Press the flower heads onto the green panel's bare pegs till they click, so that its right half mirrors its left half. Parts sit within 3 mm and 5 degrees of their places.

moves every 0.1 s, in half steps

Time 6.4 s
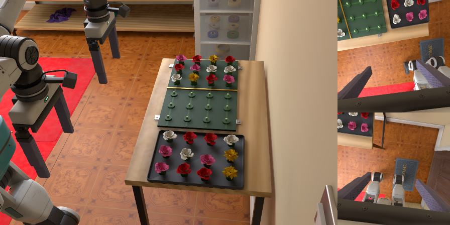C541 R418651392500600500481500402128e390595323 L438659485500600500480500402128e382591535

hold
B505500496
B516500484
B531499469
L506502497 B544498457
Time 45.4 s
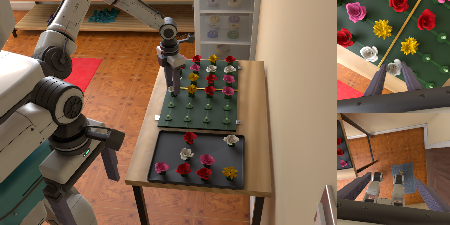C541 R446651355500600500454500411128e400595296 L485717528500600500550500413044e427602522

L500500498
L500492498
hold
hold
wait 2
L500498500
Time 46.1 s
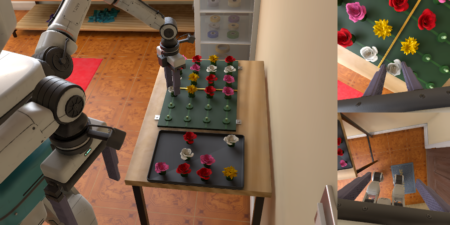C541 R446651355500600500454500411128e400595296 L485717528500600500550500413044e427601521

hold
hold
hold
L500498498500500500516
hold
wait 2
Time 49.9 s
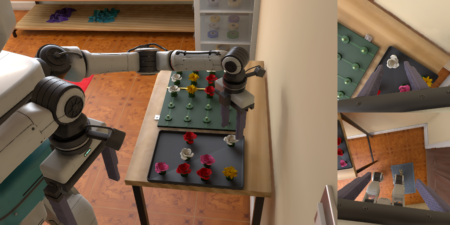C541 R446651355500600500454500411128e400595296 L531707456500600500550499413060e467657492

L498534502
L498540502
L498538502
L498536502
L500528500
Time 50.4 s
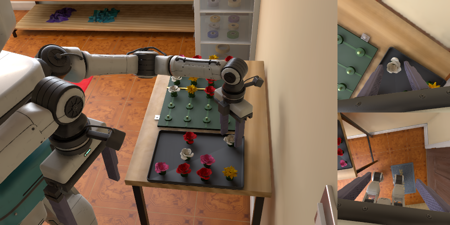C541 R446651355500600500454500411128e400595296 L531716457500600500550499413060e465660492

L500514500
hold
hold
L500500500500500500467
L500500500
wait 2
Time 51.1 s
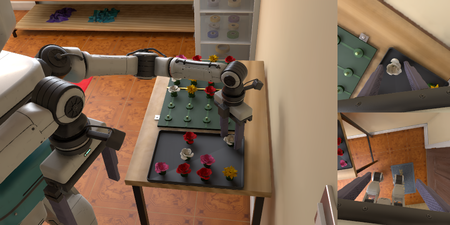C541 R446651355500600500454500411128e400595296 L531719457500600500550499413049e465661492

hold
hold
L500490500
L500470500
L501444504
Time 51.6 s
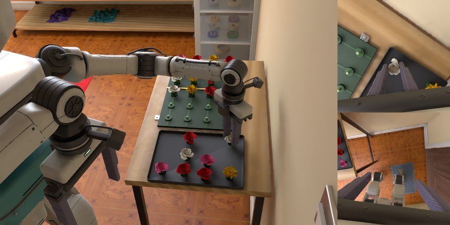C541 R446651355500600500454500411128e400595296 L531716457500600500550499413032e465660492

L501422514500500502492
L503424538
L505452572
L505480597500500500500
L505494605500500500504
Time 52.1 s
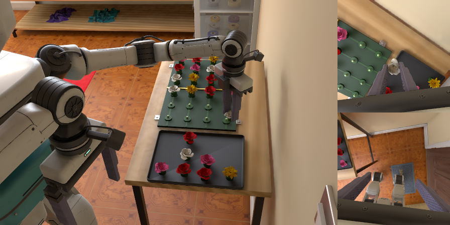C541 R446651355500600500454500411128e400595296 L532701472500600500550500413031e464653498

L505500605
L507500606
L506510599
L504530577502500498500
L503544550
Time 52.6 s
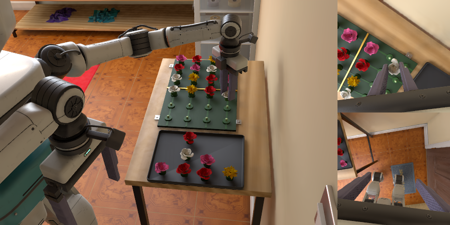C541 R446651355500600500454500411128e400595296 L533704498500600499550499413031e459648506

L502546524
L501536506
L500518500
L500504500500500500490
L500500498500500500490
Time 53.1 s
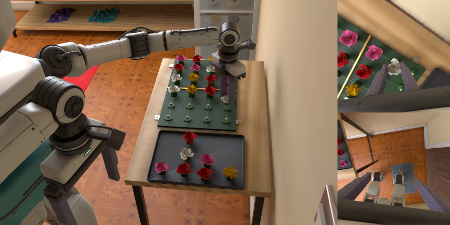C541 R446651355500600500454500411128e400595296 L533711501500600500550500413036e458650506

L500500498500500500490
hold
hold
hold
L502506500
L502512500502498502500
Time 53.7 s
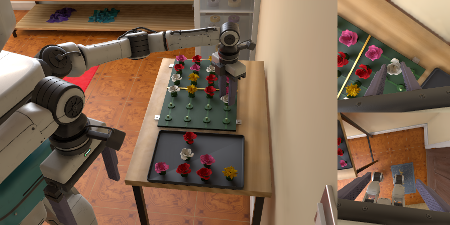C541 R446651355500600500454500411128e400595296 L533712501500600500550500413040e459650506

L502514500
L500514500
L500514500
L500514500
L500518500
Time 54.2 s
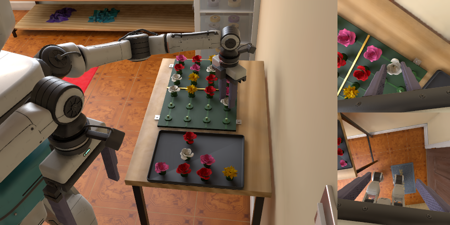C541 R446651355500600500454500411128e400595296 L533715501500600501551501414041e459651505

L500522500
L502512500
hold
L502500500
L502494500
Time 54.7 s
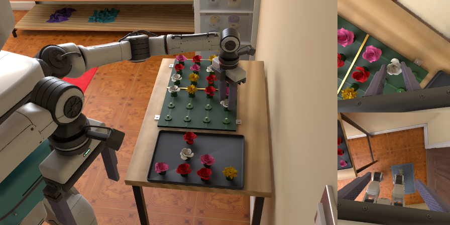C541 R446651355500600500454500411128e400595296 L533717501499600500551501414041e459652505

L502492500
hold
hold
L500500500
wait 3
L500500500500500500519
hold
hold
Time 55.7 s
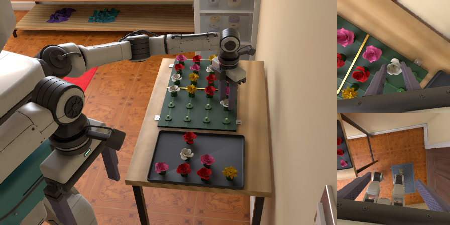C541 R446651355500600500454500411128e400595296 L533717501499600500551501414041e459652505

hold
hold
hold
L500490500
L502470500
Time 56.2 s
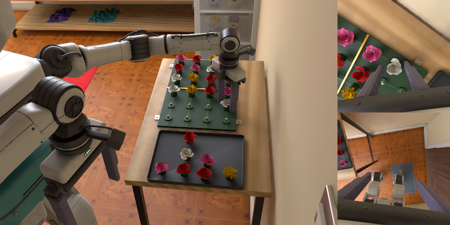C541 R446651355500600500454500411128e400595296 L533716501499600501551501414060e459652505

L500448498
L494430489
L483432473
L464458448
L448486428
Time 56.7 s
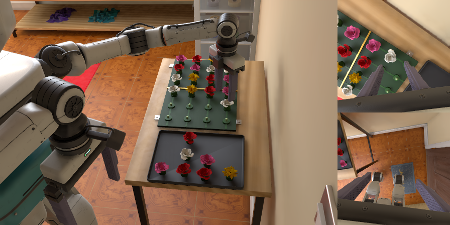C541 R446651355500600500454500411128e400595296 L529701495500600501551501414060e457647508

L443498421
L443502421498500500500
L443504419
L443504419
L443504419
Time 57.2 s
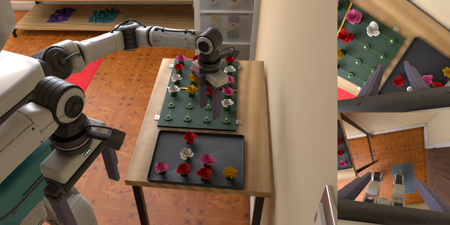C541 R446651355500600500454500411128e400595296 L514701473501600501551501414060e452646513

L442504417e503508495
L444504417
L447506420
L448510424498502500500
L454518435e513520481
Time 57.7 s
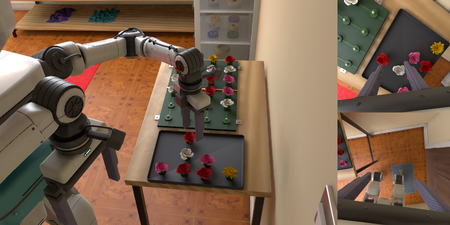C541 R446651355500600500454500411128e400595296 L498702451501600500550500414060e454652509

L470526459e508506490
L486526478
hold
L498504498
hold
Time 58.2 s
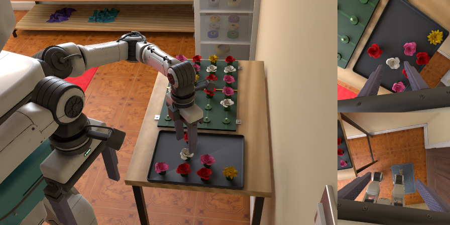C541 R446651355500600500454500411128e400595296 L494707444500600500550500413060e455653508

hold
L500514502
L500530502
L500538500
L500538500
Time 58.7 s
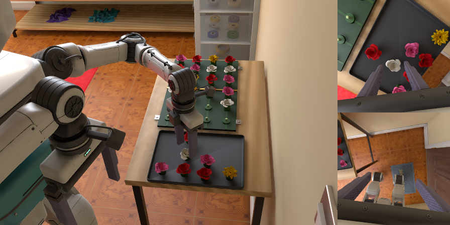C541 R446651355500600500454500411128e400595296 L494712445500600500550500413060e454654508

L498536500
L498532500500498500500
L500520500
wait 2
L500498500500500500471
hold
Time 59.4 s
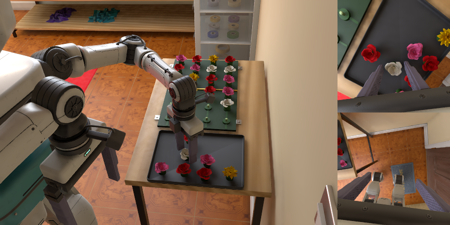C541 R446651355500600500454500411128e400595296 L494719445500600500551500414060e453656508

hold
hold
hold
hold
L500498500
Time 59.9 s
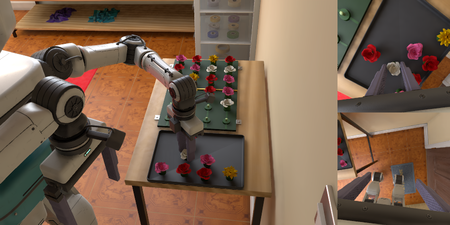C541 R446651355500600500454500411128e400595296 L494719445500600500551500414037e453656508

L500480500
L500458502
L501434508500500500493
L505422517500502500504
L518438545
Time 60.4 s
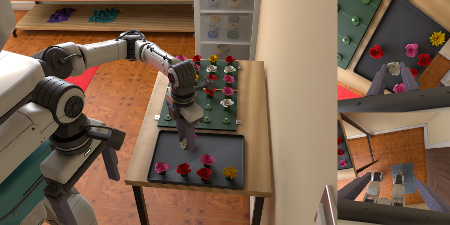C541 R446651355500600500454500411128e400595296 L494708446501600500551500414036e454651509

L530466576
L535488591
L535496595
L538500597
L538500597
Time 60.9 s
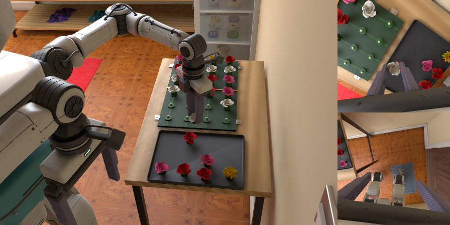C541 R446651355500600500454500411128e400595296 L504701471500600500550500413035e446631519

L537500595
L537500595
L537500595
L535504591
L528522574
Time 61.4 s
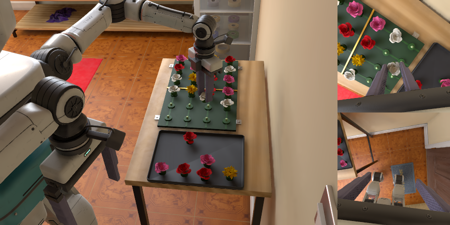C541 R446651355500600500454500411128e400595296 L514701497500600499550499413035e443622520

L519542551
L509548527
L503542508
L500524500
hold
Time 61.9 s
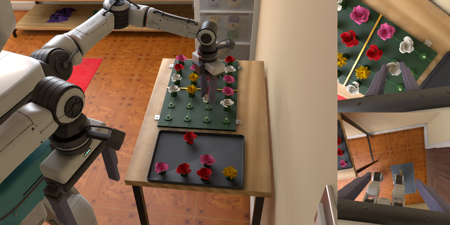C541 R446651355500600500454500411128e400595296 L516711504500600500550500413038e445627519

L500500500500498500490
L500500500500498500490
hold
hold
hold
hold
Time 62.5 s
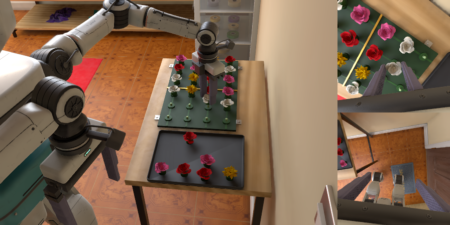C541 R446651355500600500454500411128e400595296 L516711504500600500551500414044e445627520

L500506498500502500500
L500514498
L500518500
L502514502
L502514500
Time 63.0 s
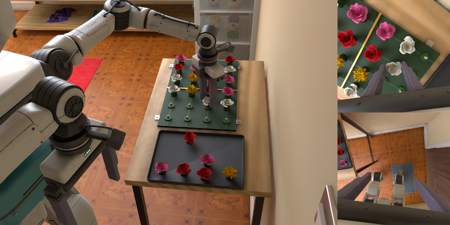C541 R446651355500600500454500411128e400595296 L517714504500600500550500413046e445629519

L500514498
L500514498
L500514500
hold
hold
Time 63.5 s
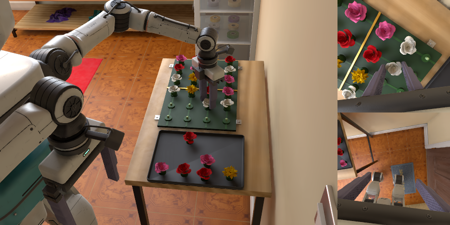C541 R446651355500600500454500411128e400595296 L516716504500600500550500413046e445630519

L500504498
L500496498
hold
hold
hold
hold
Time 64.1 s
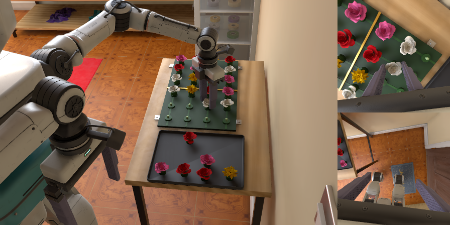C541 R446651355500600500454500411128e400595296 L516716504500600500550500413046e445630519

L500500500
hold
hold
hold
L500500500500500500514
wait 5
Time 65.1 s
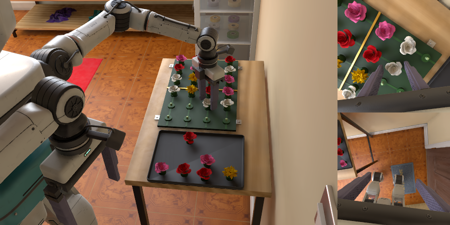C541 R446651355500600500454500411128e400595296 L516716504500600500550500413060e445630519

L500492500
L500470500
L497448494
L491432483
L479434465
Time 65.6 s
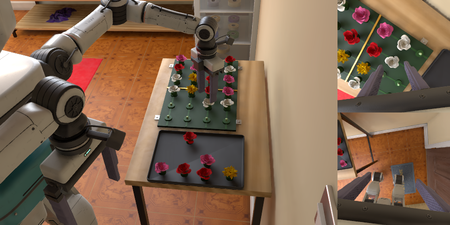C541 R446651355500600500454500411128e400595296 L515704501501600500550500413060e444624520

L465460439
L453488419
L448500414498500502500
L448502412
L450504412
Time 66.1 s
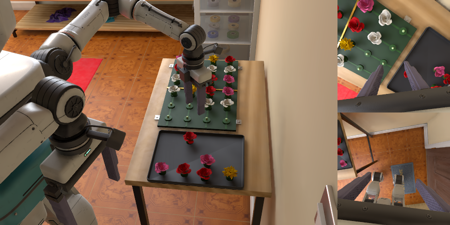C541 R446651355500600500454500411128e400595296 L502701479500600500550500413060e441616520

L448504412
L448502412
L448502412
L450504412
L450504414
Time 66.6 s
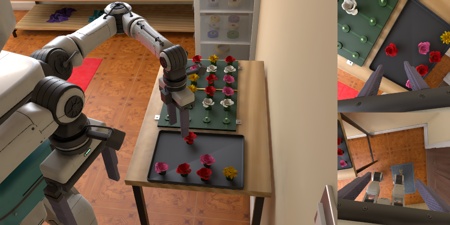C541 R446651355500600500454500411128e400595296 L487702455500600500550500413060e446632519

L450502414
L450504414e545600443
L452510415e547562443
L459516428e540536450
L471524452e523524467
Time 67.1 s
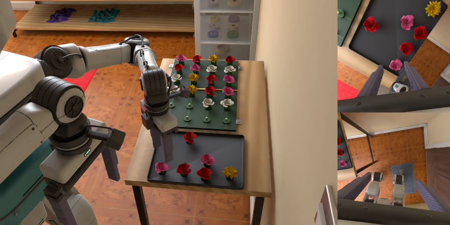C541 R446651355500600500454500411128e400595296 L475704433500600500550500413060e458655505

L483526475
L494516491
hold
L500500500
hold
L500504500
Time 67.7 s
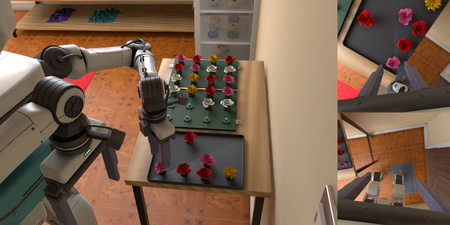C541 R446651355500600500454500411128e400595296 L474707431500600500550500413060e459657503

L500518500
L500532500
L500538500
L498536500
L498534502
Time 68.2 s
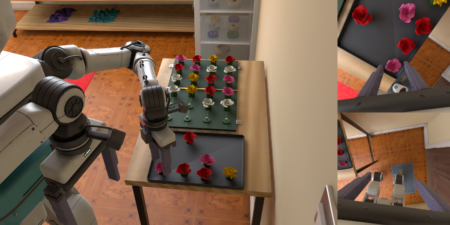C541 R446651355500600500454500411128e400595296 L473715431500600500550500413060e457659504

L500526502
L500514500
hold
hold
L500500500500500500473
hold
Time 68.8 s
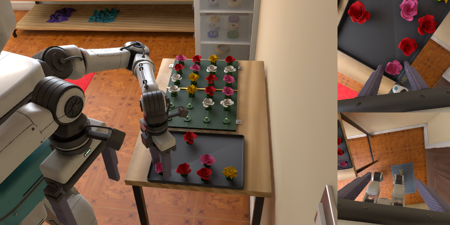C541 R446651355500600500454500411128e400595296 L473719431500600500550500413060e456660504

hold
hold
hold
hold
L500492500
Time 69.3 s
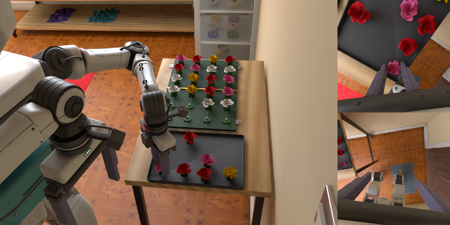C541 R446651355500600500454500411128e400595296 L473719431500600500550500413037e456660504

L500472500
L501448504500500500494
L504424511
L512422530e502442524
L522448565e473410556
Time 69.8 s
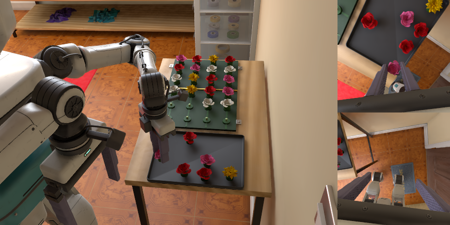C541 R446651355500600500454500411128e400595296 L475704434500600500550500413036e457652506

L530476590e444392573
L534492600
L535498601
L535500601
L535500601
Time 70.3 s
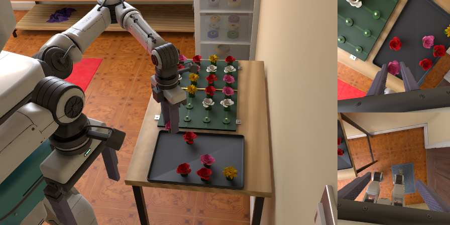C541 R446651355500600500454500411128e400595296 L483701461499600499550500413036e440620521

L535500601
L535500603
L535500601
L535500601
L535500601
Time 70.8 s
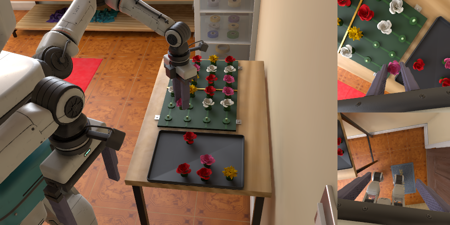C541 R446651355500600500454500411128e400595296 L493701489499600499550499414036e431607522

L531508594
L525528573
L519544549
L509548525
L501538506
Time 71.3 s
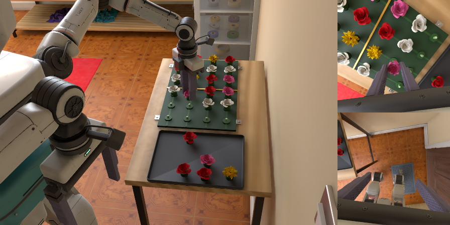C541 R446651355500600500454500411128e400595296 L499709507499600499550500413036e433611523

L500520500
hold
L500500498500500500490
L500498498500500500490
L500498500500500500490
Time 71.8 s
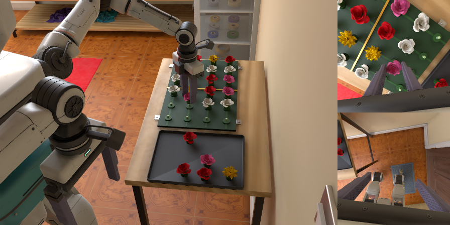C541 R446651355500600500454500411128e400595296 L499711507499600500550500413043e433612522

hold
hold
hold
hold
L498508498500500498500
L498514498
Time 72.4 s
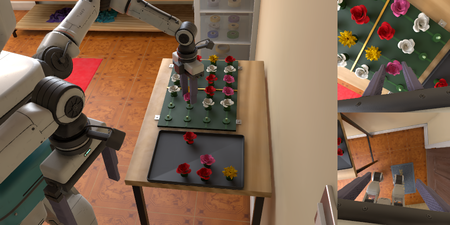C541 R446651355500600500454500411128e400595296 L499712507500600500550500413046e433611522

L500516500
L500516500
L500514500
L500514500
L500520500
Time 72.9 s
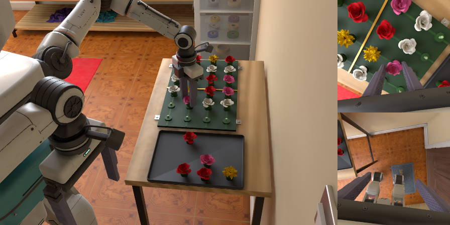C541 R446651355500600500454500411128e400595296 L499715507500600500550500413046e434613522

L502518500
L500512500
L500510498500500498500
L500504498
L500496498
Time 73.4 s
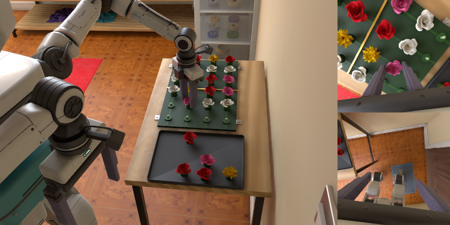C541 R446651355500600500454500411128e400595296 L499716507500600500550500414046e435613522

L500494498
hold
hold
L500498500500500500500
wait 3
L500498500500500500514
hold
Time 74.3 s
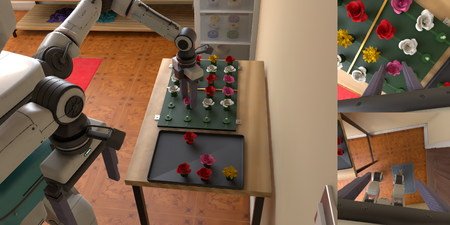C541 R446651355500600500454500411128e400595296 L499716507500600501550500414046e435613522

hold
hold
hold
hold
L500494500
L500476498
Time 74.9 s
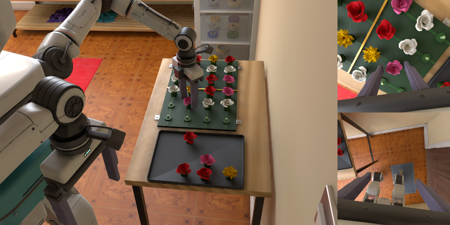C541 R446651355500600500454500411128e400595296 L499716507500600500550500414060e434613522

L499454496
L498434490
L499434472498500500500
L498458441
L495484418
